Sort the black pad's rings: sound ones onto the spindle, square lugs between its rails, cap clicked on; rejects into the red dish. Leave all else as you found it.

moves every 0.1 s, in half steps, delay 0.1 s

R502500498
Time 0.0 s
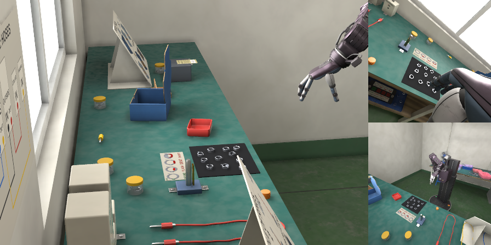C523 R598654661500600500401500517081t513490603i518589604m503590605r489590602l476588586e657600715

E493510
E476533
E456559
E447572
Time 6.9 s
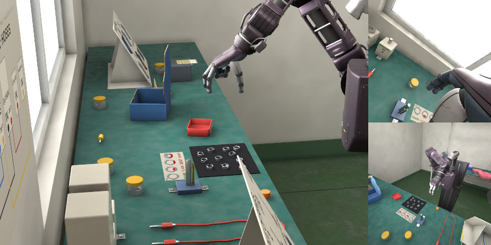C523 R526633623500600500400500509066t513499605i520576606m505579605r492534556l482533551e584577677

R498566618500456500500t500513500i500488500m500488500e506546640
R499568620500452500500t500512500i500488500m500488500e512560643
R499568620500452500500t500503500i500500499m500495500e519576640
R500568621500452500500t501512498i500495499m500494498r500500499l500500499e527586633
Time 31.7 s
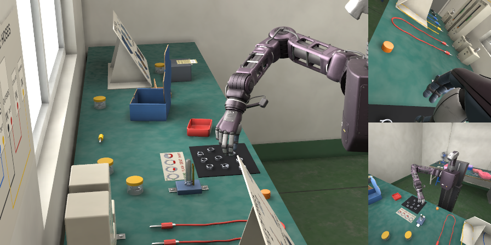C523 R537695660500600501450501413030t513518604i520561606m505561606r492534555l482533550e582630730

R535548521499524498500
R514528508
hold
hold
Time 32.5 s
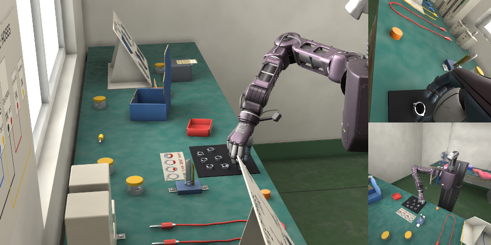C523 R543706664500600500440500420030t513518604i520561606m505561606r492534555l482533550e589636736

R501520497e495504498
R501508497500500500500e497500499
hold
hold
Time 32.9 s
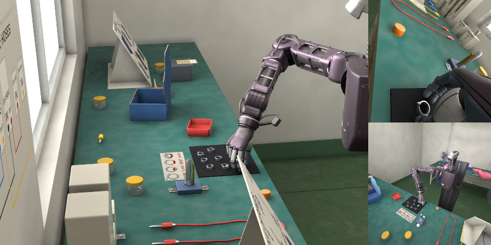C523 R543709663499600500440500420030t512518604i520560605m505560605r492534555l482533550e587637735

Rm501500500
Rt500505500i500495500m501495500
R502502499
Ri500494500m500495500
Rt500506500i500493500m500494500
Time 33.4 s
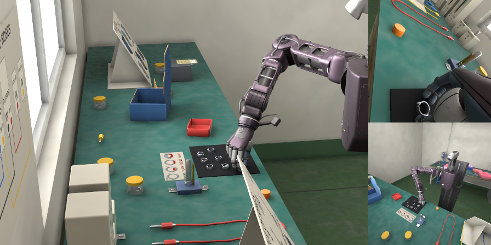C523 R543709663499600500440500420024t512521605i520559606m506556605r492534555l482533550e587637735

Rt500505500i500493499m500494500
Rt500504500i500491499m500494500
Rt500500499i500491499m500499500
Rt500502499i500498499m499497499
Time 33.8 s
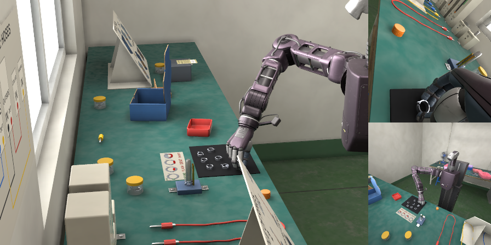C523 R543709663499600500440500420016t512524605i520553606m506552606r492534555l482533550e587637735

Rt501508498i499498499m499495498r500500499l500500499
Rt501510498r500500497l500500498
Rt501509498m500497499
R499500498t501507499i499497499l501500498
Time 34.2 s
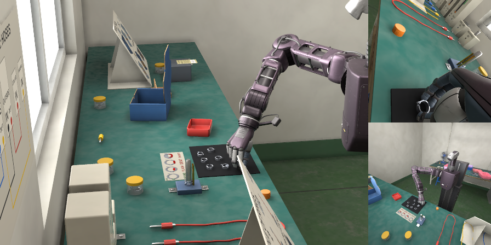C523 R543709663499600500440500420015t512525604i520553606m505551606r492534554l482533549e587637735

R499486498i499496499r500500498l501500498
R499466498500506500500r500500498
R493442492500528500500
R484426487502556499500
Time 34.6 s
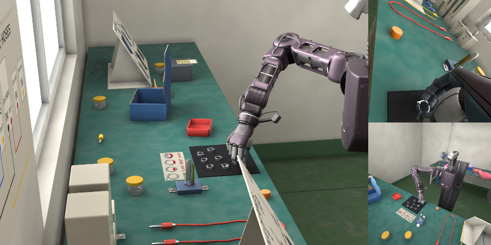C523 R543705663500600500438500421015t512525605i520553606m505551606r492534551l483533546e588636735

R472422476500574500500t501507498r500501498l500501499
R461428469500580500500e450476461
R451442460500580500500e430468442
R444450457500582500500e418464421
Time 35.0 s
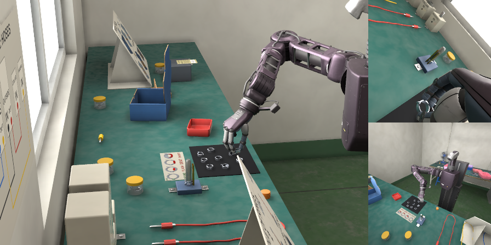C523 R537691659500600501409501458015t513525605i520553606m505551606r492535550l482534545e584633732

R442458451500582500500e416450403
R439462450500580500500e424426385
R437472449501580502500e435414368
R435476449501582502500e450416356
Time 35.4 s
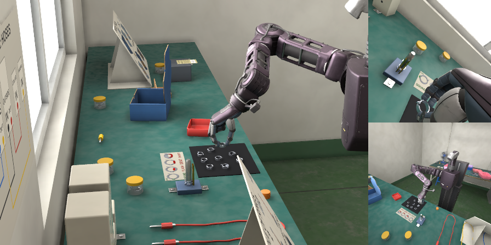C523 R525683650501600500401501510015t513525605i520553606m505551606r492535550l482534545e568623715

R432480448501582502500e460432349
R432484448500582500500e471448345
R434490447500580500500e480472346
R437492449501576502500e488494349
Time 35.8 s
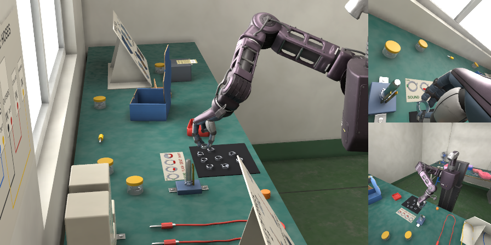C523 R512680641501600500420501561015t513525605i520553606m505551606r492535550l482534545e559609686

R445498454501558502500e492514373
R459502464501538502500e497520405
R478502480e499514449
R491500493501506502500e501506480
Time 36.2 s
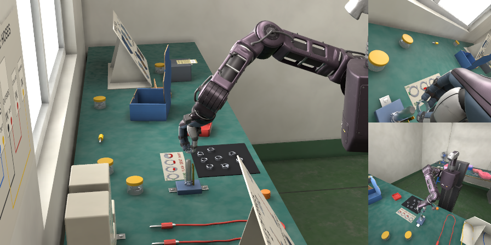C523 R502680633501600500447500585015t513525605i520553606m505551606r492535550l482534545e557610662

Rt500507498e501500497
R503500501
hold
R504508499
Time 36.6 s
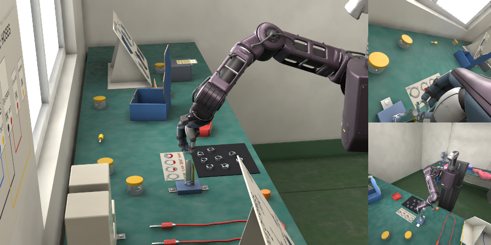C523 R502680633500600500448500585015t512525604i520553606m505551606r492535550l482534545e557611659

R504522499
R506532500498500501500e488524509
R504530501e490524512
R502526499e490524508
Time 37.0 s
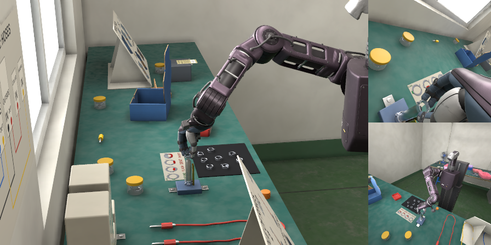C523 R502684633500600500448500585015t512525604i520553606m505551606r492535550l482534545e556613659

R502524499
R501524497
R502526499
R502534499e491530503
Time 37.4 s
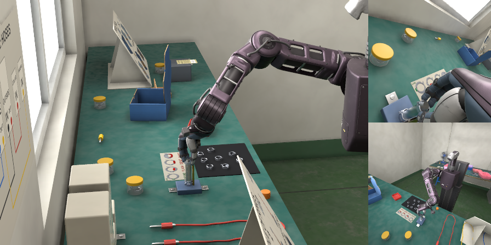C523 R502689633500600499448501585015t512525604i520553606m505551606r492535550l482534545e555617661

R502548499e489542504
R502550499e489544506
R502538499
R502518499
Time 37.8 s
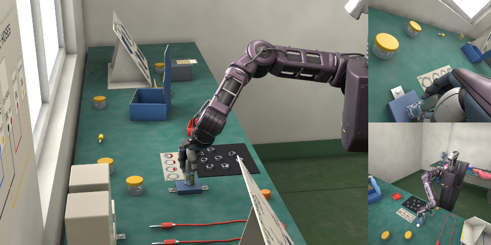C523 R502698633500600499448501585015t512525604i520553606m505551606r492535550l482534545e553624661

R502506499
hold
hold
hold
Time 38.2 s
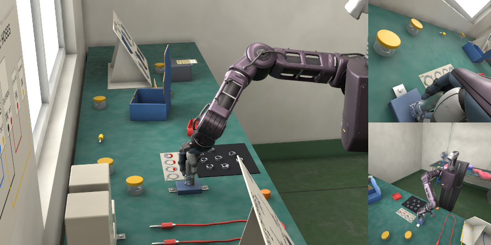C523 R502700633500600499448501585015t512525604i520553606m505551606r492535550l482534545e553626661

hold
R504498499
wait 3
Rt500503499i500498499m500498499
Rt500499500i500499500m500499500
Rt500498500i500502500m500502500
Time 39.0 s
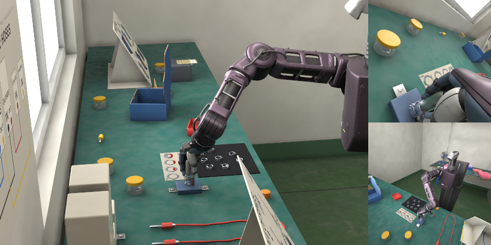C523 R502699633500600499448501585015t512525604i520554606m505552606r492535550l482534545e553626661

Rt500496500i500504500m500504500
Rt500493500i500508500m500510500r500500501l500500501
Rt500495500i500506500m500508500r500499502
Ri500503500r500498503
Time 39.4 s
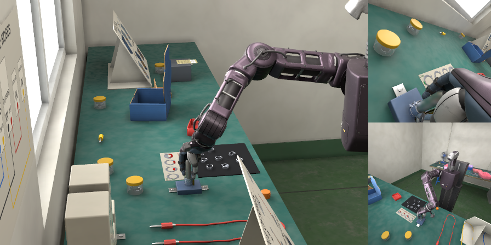C523 R502699633500600499448501585024t512521604i520558606m505556606r492535550l482534545e553626661

Rm500501499r500498503l500500501
Rl500500501
R502498499r500500502l500500501
R502488499l500500501
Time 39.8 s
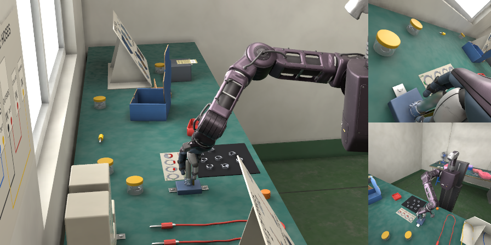C523 R502699633500600499448501585031t512518604i520561606m505561605r492533553l482534547e553626661

R502470499r500501502l500499503e504478499
R503440501e512450498
R503408501e522424496
R519408518500492500500e523418528
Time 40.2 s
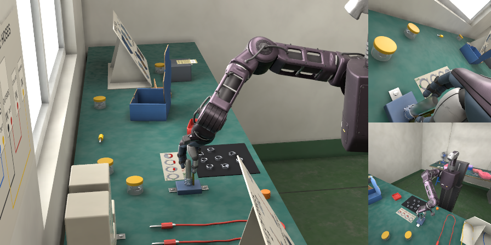C523 R502692633500600499448501585031t512518604i520561606m505561605r492533555l482533550e554621661

R548444551502480499500e520432578
R574486580500470500500e527434603
R585512593500466500500e534442605
R587522592500464500500e535462607
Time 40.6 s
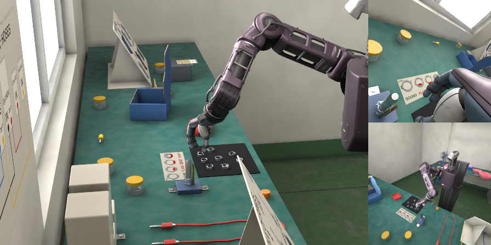C523 R512683644499600499436500577031t512518604i520561606m505561605r492534555l482533550e558607673

R588528589502464499500
R585534588501462497500
R585540588501462497500
R581546583499462498500
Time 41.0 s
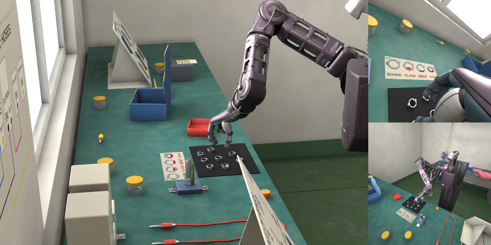C523 R528688661500600500419500559031t512518604i520561606m505561605r492534555l482533550e565601693

R581554581499462498500e547552623
R566558565500468500500e543578618
R544554544500478500500e531578586
R522540520502488499500e511550543
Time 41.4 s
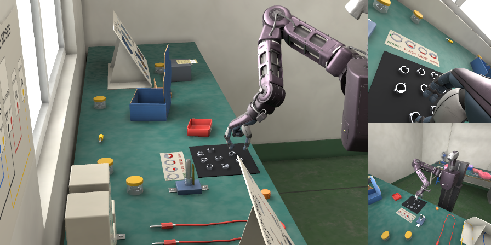C523 R542699676500600499408500539031t512518604i520561606m505561605r492534555l482533550e574610716

R508520505
hold
hold
hold
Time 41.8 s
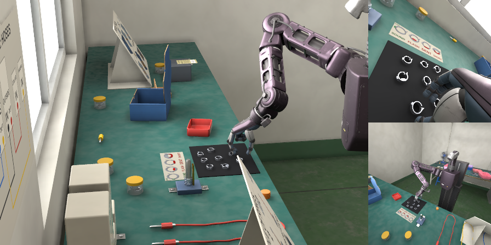C523 R544703677500600500407500536031t512518604i520561606m505561605r492534555l482533550e576617721

hold
hold
R499500496
hold
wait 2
